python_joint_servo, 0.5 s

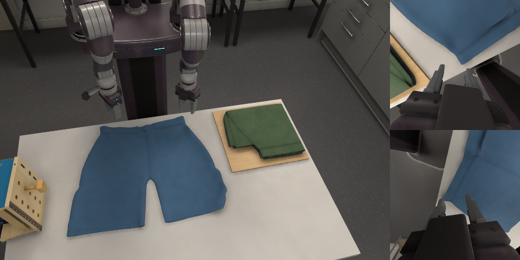R joints -16 43 38 126 1 -30 -106, 247 -138 128, 6 1 -100, 86 51 5, 50. L joints -5 50 47 119 0 -43 -35, 233 174 87, 12 -1 -99, -64 -77 -7, 50. Torso joints 838. Base. Camera 1116 -8 1139, -58 15 -80, 18 98 5
right.servo_j([-0.274, 0.748, 0.664, 2.196, 0.016, -0.523, -1.849])
right.gripper.move(0.050)
left.servo_j([-0.090, 0.874, 0.817, 2.073, 0.000, -0.742, -0.607])
left.gripper.move(0.050)
torso.move(0.838)
base.move(0.000, 0.000, 0.000)

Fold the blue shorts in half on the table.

right.servo_j([-0.416, 0.681, 0.588, 2.216, -0.004, -0.372, -1.922])
left.servo_j([-0.046, 0.854, 0.820, 2.087, 0.004, -0.738, -0.277])
